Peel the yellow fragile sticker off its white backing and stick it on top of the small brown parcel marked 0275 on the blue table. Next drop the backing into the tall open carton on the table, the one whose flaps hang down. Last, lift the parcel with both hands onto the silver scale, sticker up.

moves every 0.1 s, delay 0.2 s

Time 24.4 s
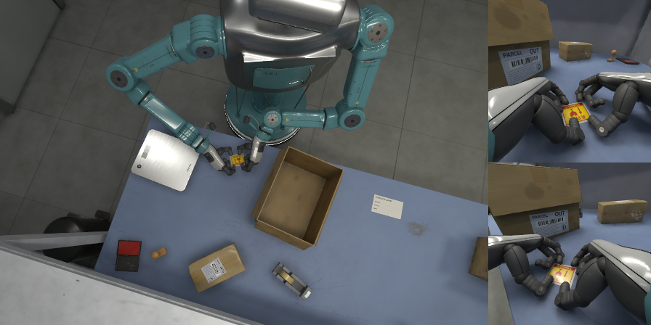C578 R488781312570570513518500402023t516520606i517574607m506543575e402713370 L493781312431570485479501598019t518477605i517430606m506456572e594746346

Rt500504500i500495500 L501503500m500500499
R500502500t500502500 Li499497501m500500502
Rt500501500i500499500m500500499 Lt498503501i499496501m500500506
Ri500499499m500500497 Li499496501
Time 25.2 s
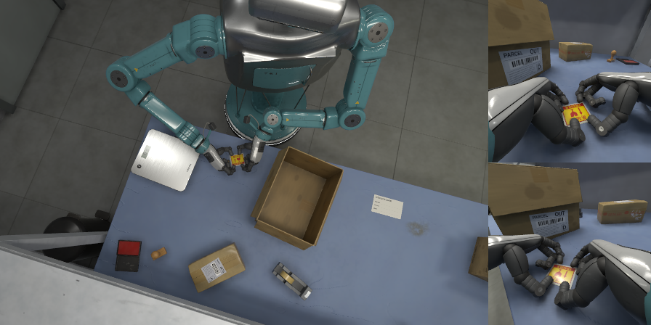C578 R488781312570570513518500402022t517520607i517572607m506543572e402713370 L493781312431570485479501598022t518479606i517427607m506457574e594746347

hold
Lt497501501i500500501
hold
L501503500
Lt497501501i500501500
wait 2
Lt497502501
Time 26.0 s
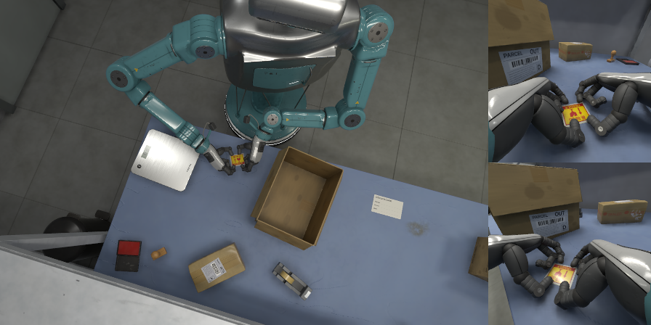C578 R488781312570570513518500402022t517521607i517572607m506543569e402713370 L493781312430570485479501598024t517480606i516426608m506456574e594746347

R500500500 Lt499499500i501503499m500500499
R500501500 Lt500497499i501505498m500500497
R500501500 Lt500496499i501506498
Rt499502499i501497500m500500499 Lt499496499m500500497
R500500500 L500502500i500504499m500500497
Lt498503501i499498500m500500503
R500499499 L500503500t498504502
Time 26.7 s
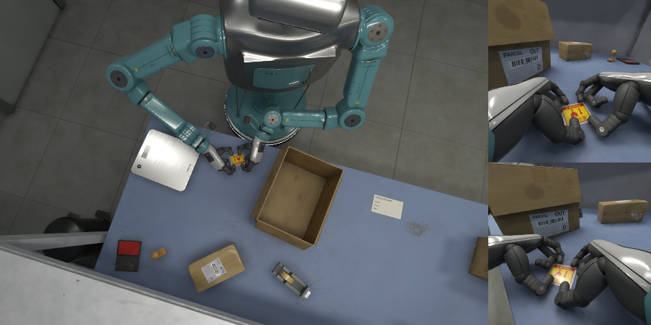C578 R488781312570570513518500402022t517521607i517572607m506544569e402713370 L493782312431570485479501598019t518477605i517429607m506456571e594746347

Lt497505502i499497501
R500499500 Lt497504502
R500499500 Lt497504502i500499501
Lt496504502
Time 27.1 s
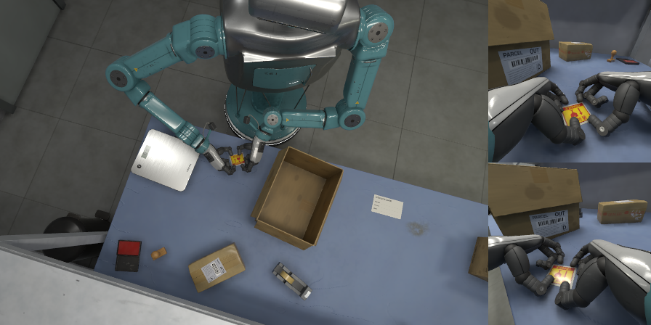C578 R488781312570570513518500402022t516521607i517572608m506543568e402712370 L493782312430570485479501598021t518478606i517427607m506456574e594746347

R500499499 L500503501t496504501
R500499499
Lt496503501
R500500500 L501503500t496502501
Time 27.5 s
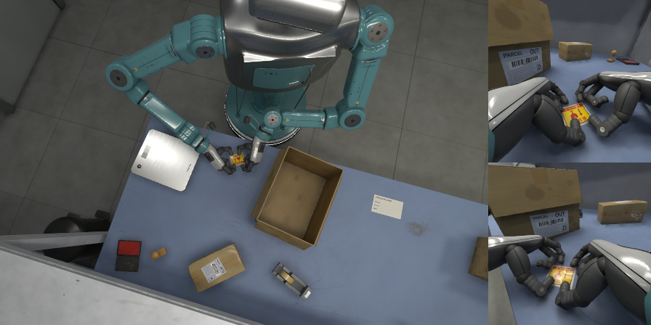C578 R488780312570570513518500402021t516521607i517572608m506543568e402712370 L493781312430570485479501598023t518479607i517427608m506456574e594746346

R500500500 Lt495501501
R500499500500500499500t501502500i500498500 Lt495501500
Lt495500500
Rt500500501i499500501m500500503
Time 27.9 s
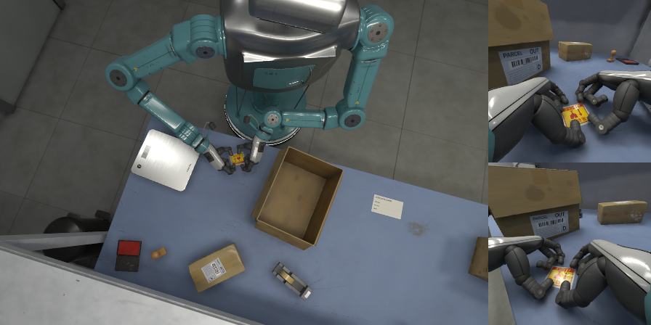C578 R488780312570570513518500402019t516522606i518569607m506543568e402712370 L493781312430570485480501598025t517481607i517426608m506456574e594746346

Rt500504500i500496500m500500506 L501503500
Rt500505500i500495500 Lt497500500
Ri500500499
Rt501503500i500502500
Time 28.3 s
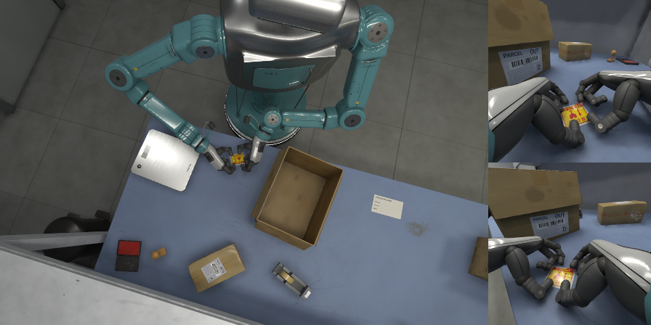C578 R488780312571569513518500402016t517524606i517568608m506543571e402712370 L493781312430570485479501598024t516481606i517426608m506456574e594746346

R500500500t501502500 Lt498499501
R500499499500500501500t501502500
Rt500499500i500499500
R500499500t499500499i500497499m500500498
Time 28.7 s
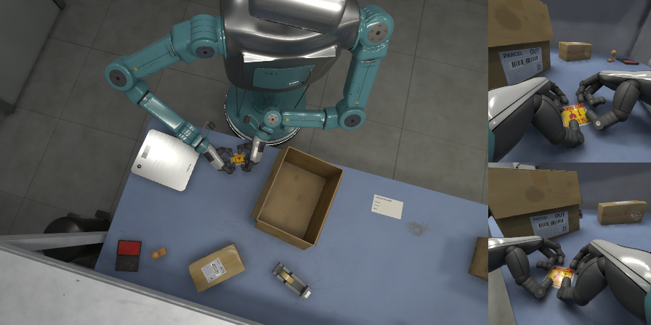C578 R488780312571569513518500402011t518529606i517567607m506543574e402712370 L493781312430570485479501598023t516480606i517426608m506456574e594746347

R500499500m500500497
R500499500t500501500m500500497
Rm500500497
Ri500499500m500500497
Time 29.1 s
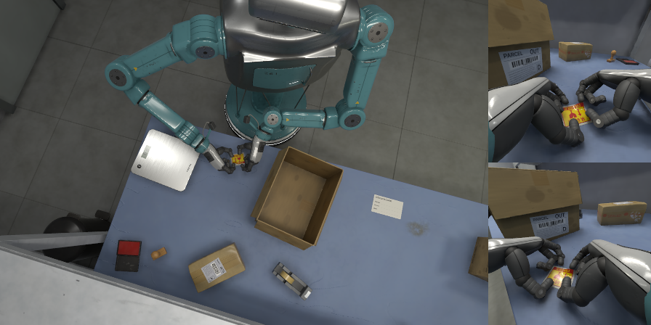C578 R488779312570570513518500402010t517529606i518565607m506543572e402712370 L493781312430570485479501598022t516479606i517426608m506456574e594746347

R500499500t500501500i500499500 Lt498501501
Ri500499500
Ri500499500 Lt498502500
Rt500501500i500499500
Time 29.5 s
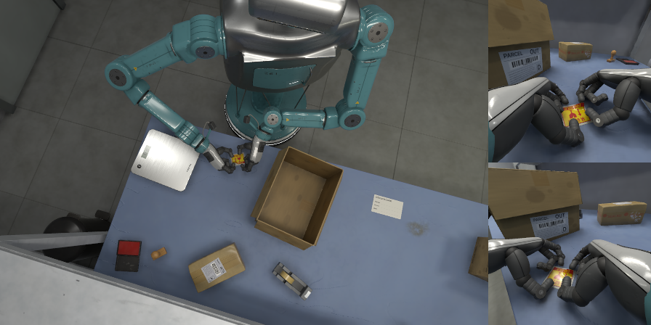C578 R488779312570570513518500402008t518530606i518564607m506544569e402712370 L493781312430570485479501598022t516479606i517426608m506456574e594746347

Ri500499500
Rt500501500i500499500
Ri500499500
Rt500501500i500499500
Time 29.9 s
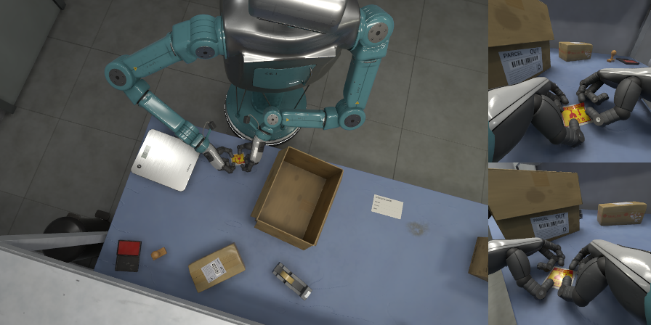C578 R488779312570570513518500402007t517531606i518563607m506543569e402712370 L493781312430570485479501598023t516479606i517426608m506456574e594746347

Ri500499500
R500499499t500500501i500500501m500500506 Lt499501501
Rt500499500m500500503
Rm500500502
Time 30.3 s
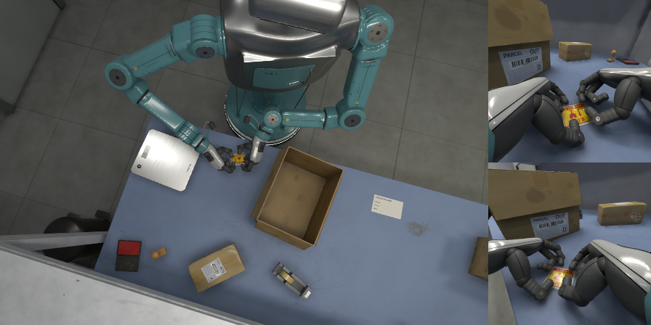C578 R488779312570570513518500402005t517532606i518562607m506543569e402712370 L493781312430570485479501598023t516480606i517426608m506456574e594746347

Rm500500502
R500500500
hold
hold
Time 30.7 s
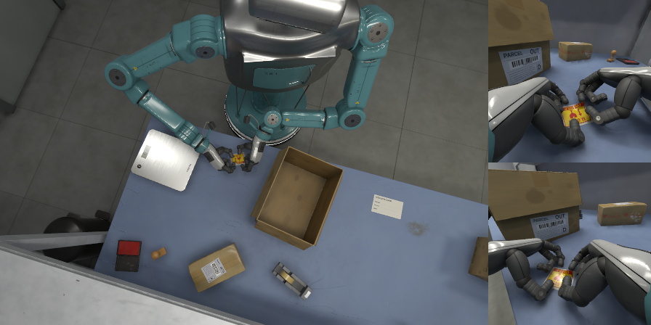C578 R488779312570570513518500402006t517531606i518563608m506543572e402711370 L493781312431570485479501598023t517479606i517426608m506456574e594746347

R500500501
R500500502 L500503500
R499501502 Lt499502501
R499501502
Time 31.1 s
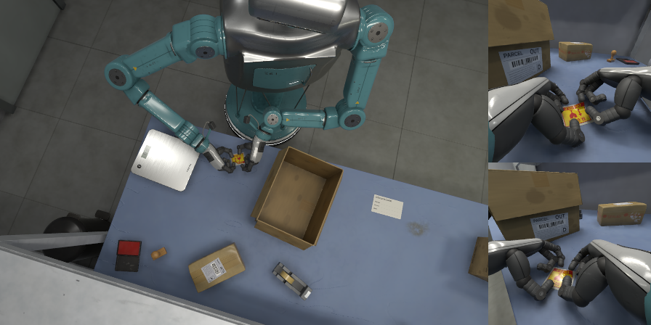C578 R488779312570570513518500402006t517531606i518563608m506543574e402711370 L493781312431570485479501598023t517479606i517426608m506456574e594746347

R500501501 Li500501500
R500502500
R500503499 Lt498501500i500501499
R500503499
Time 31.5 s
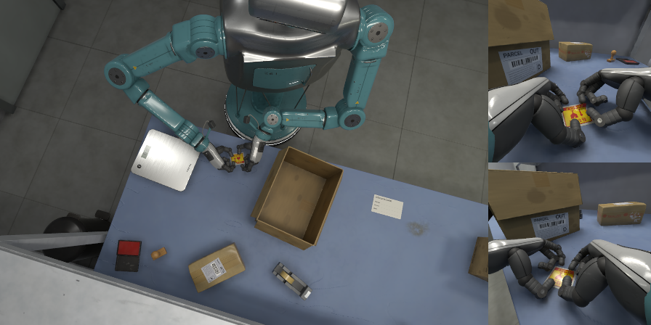C578 R488779313570570513518500402006t517531606i518563608m506543574e402711371 L493781312431570485479501598024t518480607i517427608m506456574e594746347

R500503498
R500502498 Li500499500
R501501498 Lt498502501
R501500498 L501503500
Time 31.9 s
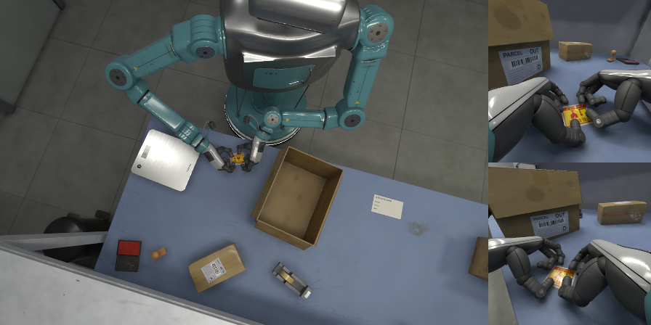C578 R488780312570570513518500402006t517531606i518563608m506543574e402712370 L493781312431570485479501598024t518480606i517428607m506456574e594746347

R500500498
hold
Lt497501500
hold
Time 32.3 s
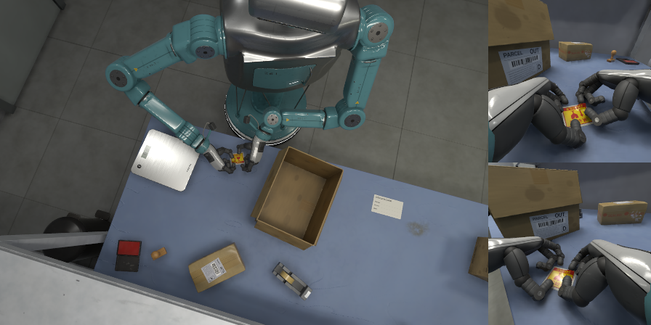C578 R489780311570570513518500402006t517531606i518563608m506543574e402712369 L493781312430570485479501598025t518481607i517427607m506456574e594746347

hold
R500500501
R500499502
R500498502 Lt497502500
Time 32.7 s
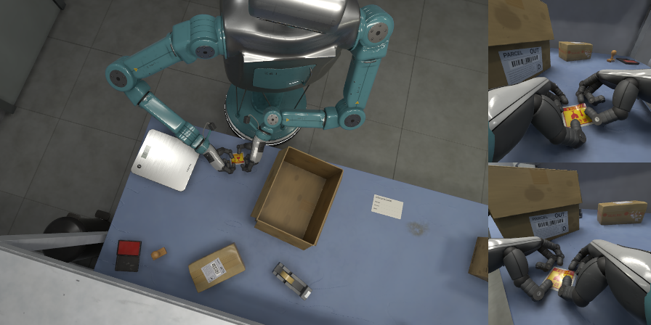C578 R488780311570570513518500402006t517531606i518563608m506543574e402712369 L493781312430570485479501598025t518481606i517427607m506456574e594746347

R499498502
R499498502499500499500
R500499502 Lt498502500
R500499502500500500500
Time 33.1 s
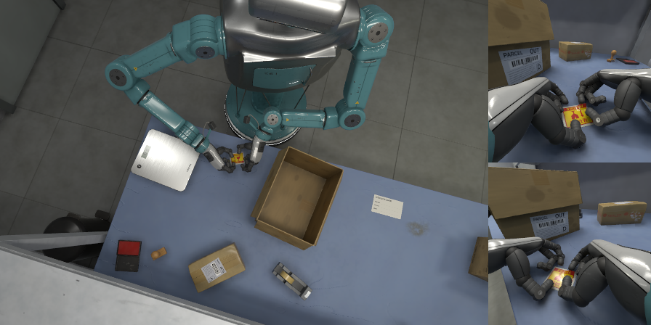C578 R488780312570570513518500402006t517531606i518563608m506543574e402712370 L493781312430570485479501598026t518482606i517427607m506456574e594746347

R500499502 Lt499502500
hold
R499500501 Lt500502500
hold
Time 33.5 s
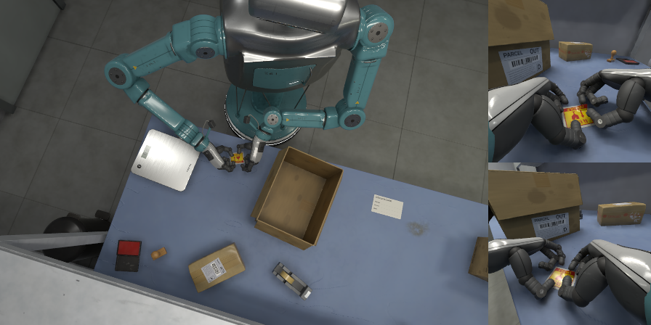C578 R488779313570570513518500402006t517531606i518563608m506543574e402711371 L493781312430570485479501598026t518483607i517427607m506456574e594746347

hold
Lt499502501
Li500500501
hold
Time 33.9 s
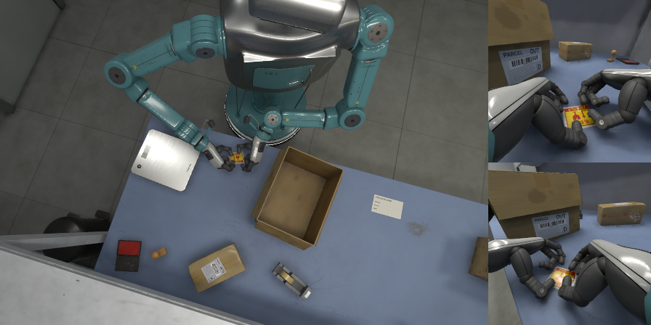C578 R488779313570570513518500402006t517531606i518563608m506543574e402711371 L493782312430570485479501598027t519484607i517427607m506456574e594746347

Lt498502501
hold
hold
R500502500 Lt498502500i499500500
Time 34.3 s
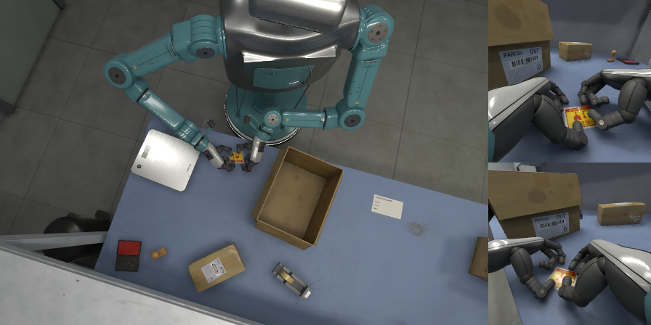C578 R488779313570570513518500402006t517531606i518563608m506543574e402711371 L493781312431570485479501598029t520485608i517427608m506456574e594746347

R501503500500501500500
R501503500500503499500 L500502500t497501500
R499503500500505499500 Lt497499499
R498502499 L501501500t498499499
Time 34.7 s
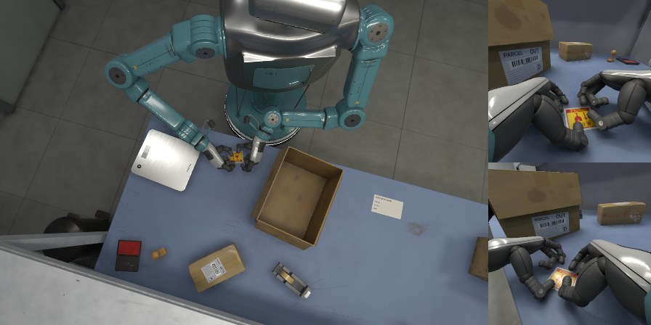C578 R488779313571570513518500402006t517531606i518563608m506543574e402712372 L493781312430570485479501598030t520487608i517427607m506456574e594746347

R498501498 L501499500
L501498499
L500497499
Lt499496500
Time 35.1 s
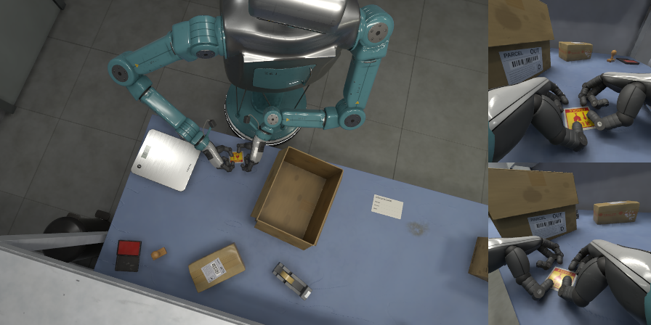C578 R488780313572569509513500401006t517531606i518563608m506543574e403715375 L493781313431570485479501598029t519486607i516427608m506456574e594746347

Lt499495499
Lt499495499
Lt499497499
hold
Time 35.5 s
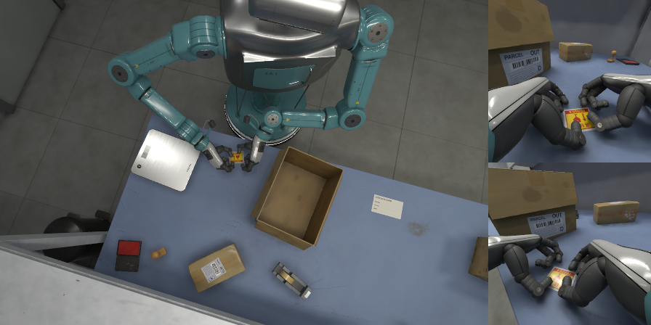C578 R488780313572569509513500401006t517531606i518563608m506543574e403714375 L493781312431571485479501598026t517483607i516427608m506456574e594746346

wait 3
L500500501
hold
hold
R500500501i500501500
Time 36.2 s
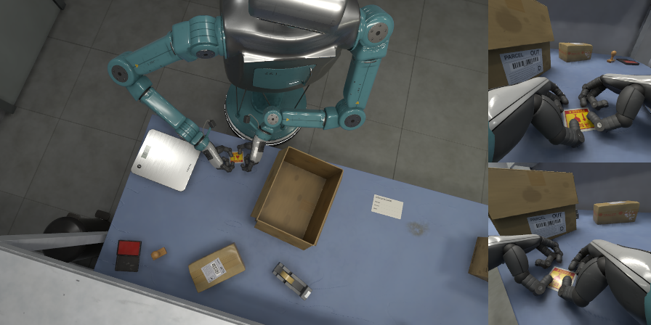C578 R488780313572569509513500401006t517531606i518563608m506543574e403714375 L493780312431571485479501598023t516480606i516427608m506456574e594746346

R500500503500502500500t500494501i499506500 L499501503500504500500
R499499506500505500500t499491499i498511499 L498501506500509499500
R499499506500505500500t499490500 L498500506501510499500
R499499505500504500500i499505500 L498500505501509500500
R499499502500503501500
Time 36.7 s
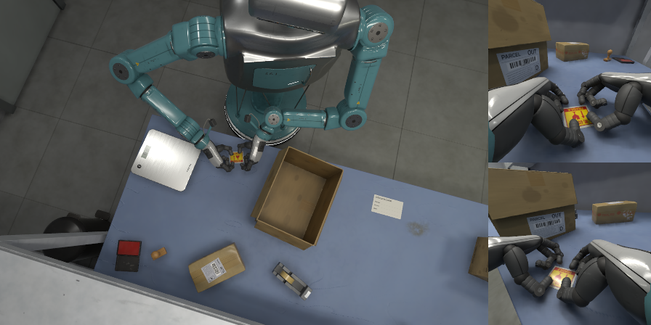C578 R488780314572569507510500401014t517526606i517568608m506543574e403716379 L493781314430571489485501599023t516480606i516427608m506456574e595745346

L500500501500502500500
R500500500500500500500
hold
hold
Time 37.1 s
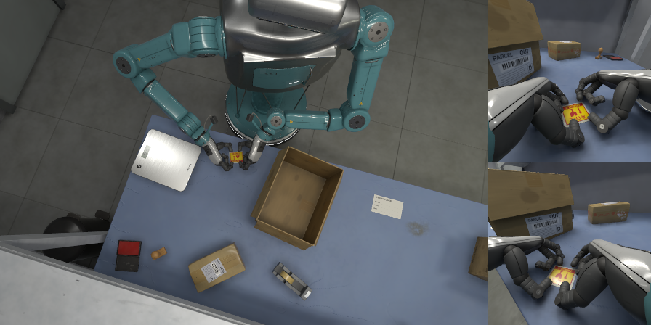C578 R487780315572570504506500400023t516520606i516574608m506543574e405718385 L492781316430571495494500600023t516480606i516427608m506456574e597744344

hold
L500502500
L499504500500501501500
hold
L501503500
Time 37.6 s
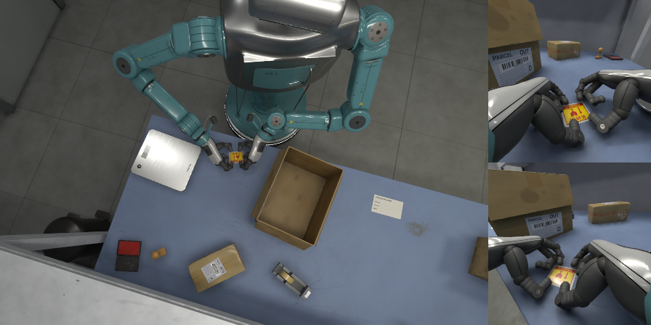C578 R487780315572569504506500400023t516520606i516574608m506543574e404718384 L492781315430571495494500600023t516480606i516427608m506456574e597744344

hold
Li500499500
L500502500t500499500
Li500499501
Lt500500501
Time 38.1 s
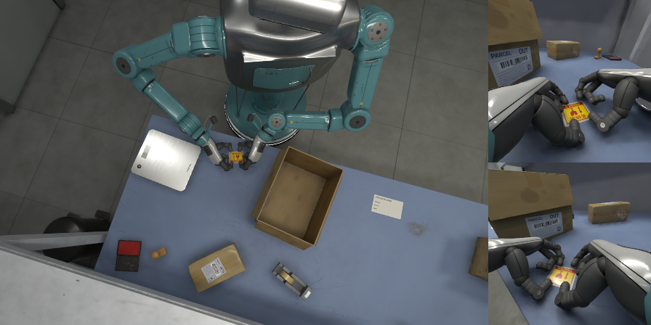C578 R487780315572569504506500400023t516520606i516574608m506543574e404718384 L492781316429570496495501600023t517480606i517427607m506456574e598744344

hold
hold
Lt500497500i500503500
Lt500495500i500505500
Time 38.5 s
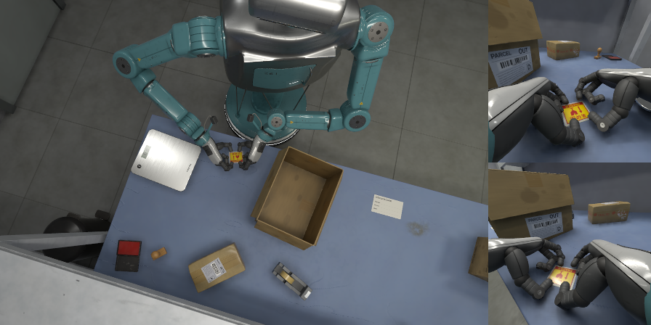C578 R487780315572569504506500400023t516520606i516574608m506543574e404718384 L492781316429570496495500600022t517479606i517427607m506456574e598744344

Lt499499500i499500500
L501503500t499498499i500501499m500500499
Lm500500497
Li500502500
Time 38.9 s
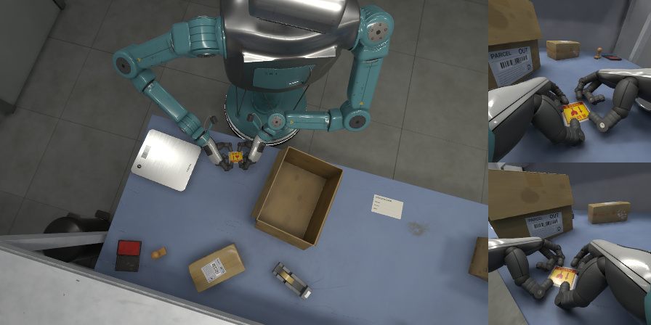C578 R487780315572569504506500400023t516520606i516574608m506543574e404718384 L492781316429570496495501600022t517479607i517428608m506456574e598744344

Lm500500497
L500503499
hold
hold
hold
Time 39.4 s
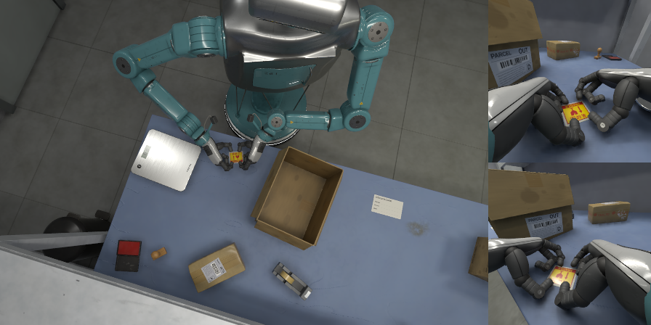C578 R487780315572569504506500400023t516520606i516574608m506543574e404718384 L492781315429570496495501600022t517479606i517428607m506456570e598744344

hold
R499501500
R499502500501500500500
R498504500
R499503500
R499502500
R500502500
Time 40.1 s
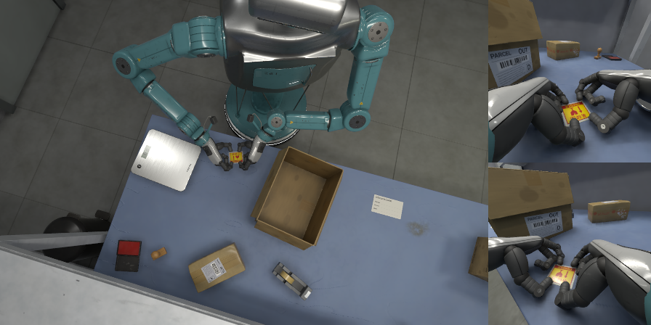C578 R487781315572569505506501400023t516520606i516574608m506543574e404718384 L492781315429570496495501600022t517479606i517428607m506456570e598744344

hold
hold
Rt500503500i500497500
Rt501505500i501495500
hold
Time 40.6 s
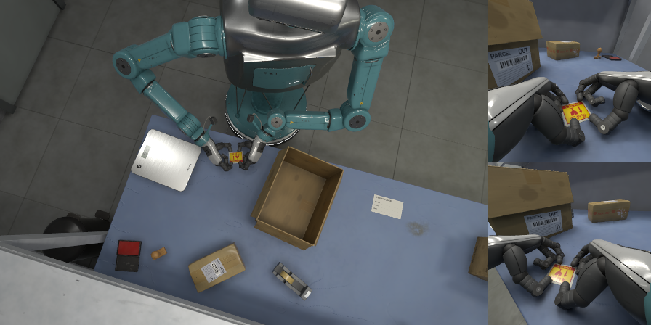C578 R487781315572569505506500400023t516520606i516573607m506543574e404718384 L492781315429570496495501600022t517479606i517428607m506456570e598744344

Ri500497500
R500501500t500498500i500499500
Rt500499500i500498500m500500498
Rt499500500m500500497
Rt500501500m500500497
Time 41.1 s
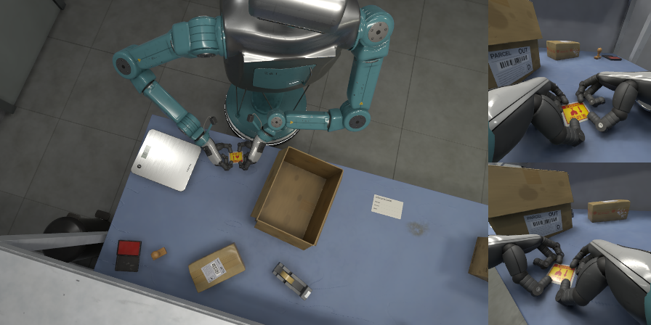C578 R487781315572569505506500400017t517524606i517568607m506543574e404718384 L492781315429570496495501600022t517479606i517428607m506456570e598744344

R500502500t500502500i500498500m500500497
Rm500500497
hold
Rt500502500
Rt500501500
Rm500500501
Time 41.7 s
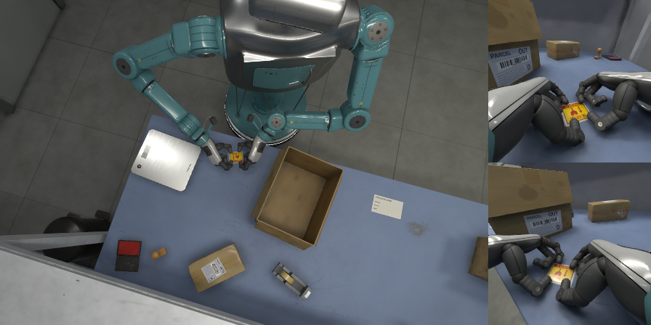C578 R487781315572569505506500400013t518526606i518566607m506543569e404718384 L492781315429570496495501600022t517479606i517428607m506456570e598744344

Ri500501500
Rm500500502
hold
Rt499499500m500500502
R500501500
Ri499501501
Rm500500501
R500500500t500501500i500500501
R500499500m500500499
R500498500
R500497500t500499500i500501500m500500502
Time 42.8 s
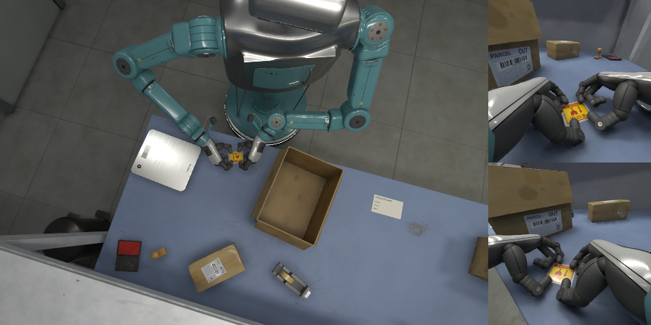C578 R487781315572569505506500400013t517527606i518567607m506543572e404718384 L492781315429570496495501600022t517479606i517428607m506456570e598744344

hold
hold
hold
R500499499t499498500i499502500
R500499498499499500500t499492501i499508500
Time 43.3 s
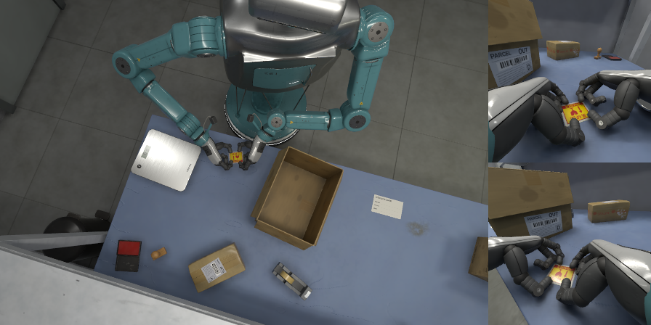C578 R487780315572569505506501400014t517526606i518567607m506543574e404718384 L492781315429570496495501600022t517479606i517428607m506456570e598744344

Ri499507500
hold
hold
hold
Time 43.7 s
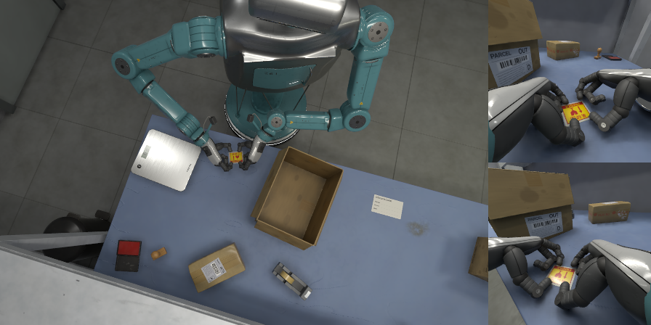C578 R487780315572570505507500400024t516519607i517574607m506543574e404717383 L492781315429570496495501600022t517479606i517428607m506456570e598744344

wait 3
R501502500501500500500
R501504501
R501504500
R500503500
hold
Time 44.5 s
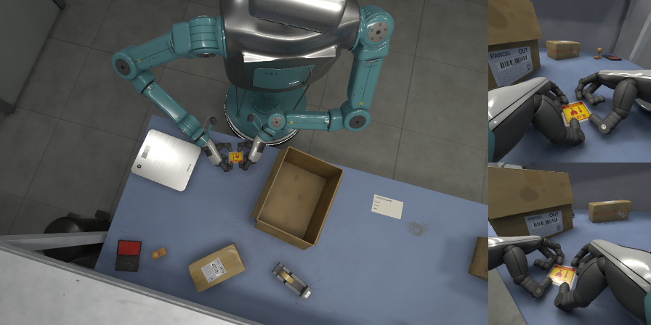C578 R487781315572569505507500400025t516519607i516575607m506543574e404718383 L492781315429570496495501600022t517479606i517428607m506456570e598744344

R499502500
hold
Ri499501501
hold
Rt500500499
Rt500501500i500500501
Rt500505500i500495501
Rt500504500
R500502500i500495500
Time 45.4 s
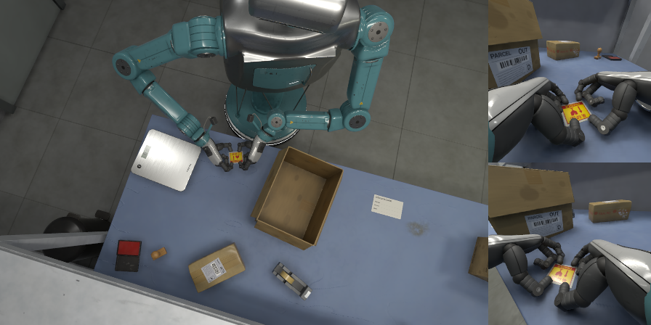C578 R487781315572569505507500400024t517519606i517574607m506543574e404718383 L492781315429570496495501600022t517479606i517428607m506456570e598744344

R500503500500500500500t500499499i500499499
Rt500500499i500498499m500500498
Rm500500497
Rt499502500m500500497
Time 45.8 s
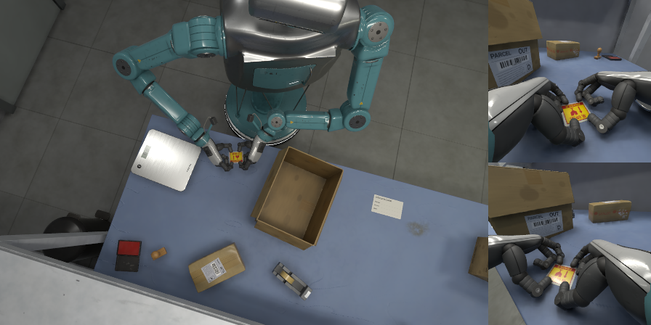C578 R487781315572569505507499400022t517520606i517571607m506543574e404718383 L492781315429570496495501600022t517479606i517428607m506456570e598744344

Rm500500497
hold
hold
R500500500500500500500
R500501500
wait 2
R500500500
